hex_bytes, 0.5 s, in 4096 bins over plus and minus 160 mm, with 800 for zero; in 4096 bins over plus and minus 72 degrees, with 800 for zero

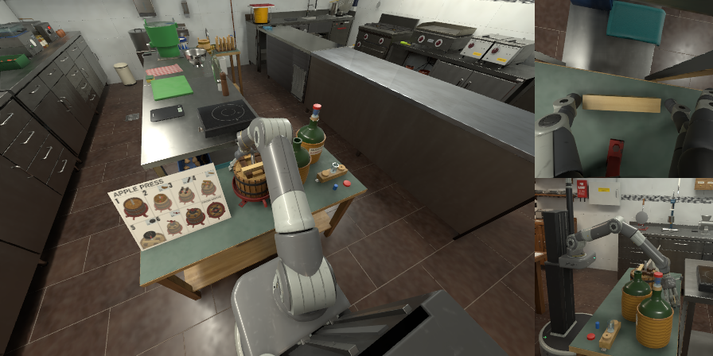R -156 805 824, -18 94 30, 86 0 52, 146, tips 0 -86 176, 30 123 158, 0 83 178, -30 125 157. Base. Camera 834, 0 75 66, 100 0 0

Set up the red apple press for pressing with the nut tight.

8027F880580080080037380089380B8007DA80F8007328178007E681A800800800
